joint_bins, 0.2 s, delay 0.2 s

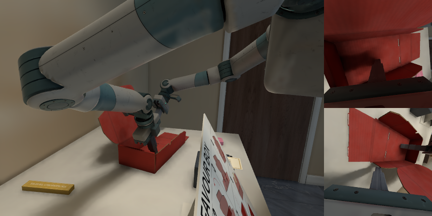R joints 57 38 -72 62 111 -70 0, 661 -224 46, -9 64 -76, -11 75 65, 0. L joints 65 23 -101 101 61 -49 93, 519 -50 16, 7 -43 -90, 13 -89 43, 0. Torso joints 816. Base. Camera 55 575 393, 55 -80 -23, -82 -57 2

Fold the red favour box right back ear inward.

118 144 129 162 118 151 145 0 128 128 128 128 128 128 128 0 128 128 128 128
